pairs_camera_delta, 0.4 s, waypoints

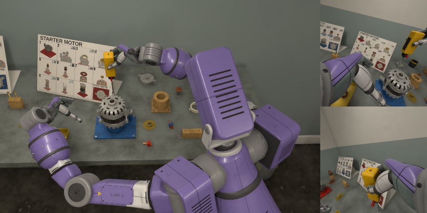R -208 -179 1264, -72 54 44, -29 -80 52, 34, tips 24 29 126, 20 80 127, 3 76 128, -13 72 124. L -347 14 1222, 61 25 75, 47 65 -59, 96, tips 15 13 123, 21 -105 124, 4 -107 125, -13 -107 122. Base. Camera 1151, 2 -68 -73

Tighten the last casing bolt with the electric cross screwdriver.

R: position x=+0 y=+3 z=+4 grip=-15 thumb thumb_x=-5 thumb_y=+39 thumb_z=-16 index index_x=+1 index_y=-17 index_z=-3 middle middle_x=+1 middle_y=-15 middle_z=-4 ring ring_x=+1 ring_y=-12 ring_z=-2 | L: position x=+0 y=+0 z=+0 thumb thumb_x=+0 thumb_y=+0 thumb_z=+0 index index_x=+0 index_y=+0 index_z=+0 middle middle_x=+0 middle_y=+0 middle_z=-1 ring ring_x=+0 ring_y=+0 ring_z=+0
